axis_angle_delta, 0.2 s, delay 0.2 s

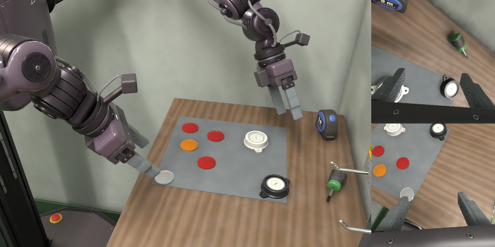R 420 -204 956, 53 29 -80, 43 -90 -4, 75. L 705 26 923, 38 -33 -86, 24 -86 44, 85. Camera 567 -732 1413, -11 81 -58, 99 13 -2

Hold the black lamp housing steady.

right position: 0.0 5.3 -3.4; rotation: -0.34 0.13 0.93 5.6
left position: -1.0 -6.0 -1.7; rotation: 0.05 -0.56 -0.83 38.4
